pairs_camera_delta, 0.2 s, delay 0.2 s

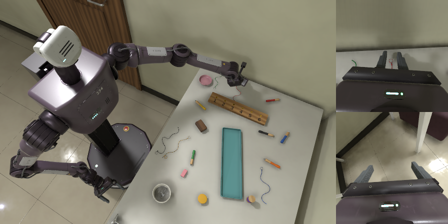R -325 506 1347, 58 67 46, -76 66 0, 110. L 458 -217 1376, 45 -21 87, 80 52 -29, 28. Base. Camera 1954, -2 -46 -89

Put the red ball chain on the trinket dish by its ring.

R: position x=+0 y=+0 z=+0 rotation rx=+0.1 ry=+0.0 rz=+0.0 | L: position x=+1 y=+6 z=+9 rotation rx=-0.2 ry=+0.0 rz=+0.1 | base forward=+0 left=+0 turn_left=+0.0
